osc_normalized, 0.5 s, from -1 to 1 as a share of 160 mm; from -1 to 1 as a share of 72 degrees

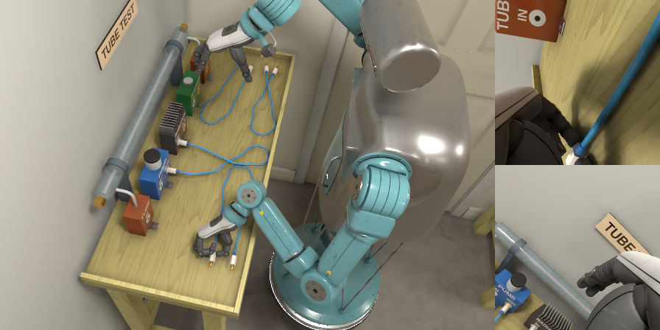R 443 32 417, 0 0 -100, 100 0 0, 96, tips 15 -12 123, 21 106 124, 4 106 125. L 403 308 0, -16 56 -81, -96 -27 0, 7, tips 17 -31 106, 18 -61 108, 7 -44 74. Base. Camera 267 761 1108, 8 -57 -81, -98 -21 5

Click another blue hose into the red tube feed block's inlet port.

[0.000, 0.000, 0.000, 0.000, 0.000, 0.000, -1.00, 0.000, 0.000, 0.000, 0.000, 0.000, 0.000, 0.000, 0.000, 0.000, 0.004, 0.000, 0.038, 0.000, -0.001, -0.003, 1.00, 0.012, -0.082, -0.043, 0.021, 0.066, -0.049, 0.000, -0.005, -0.015, 0.000, 0.000, 0.000]
